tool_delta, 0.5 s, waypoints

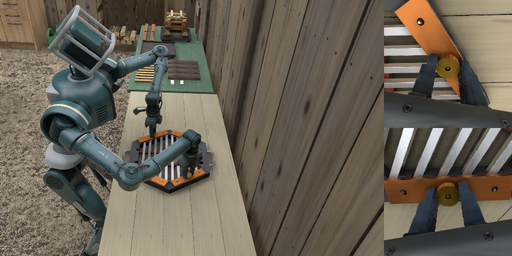R 55 987 997, 0 100 1, 72 0 69, 28. L -134 985 1282, -1 100 0, 19 1 98, 28. Base. Camera 1037, 4 59 81, 100 -7 0

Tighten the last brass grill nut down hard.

R499500499499499546472 L499501499500500622472 B500499500
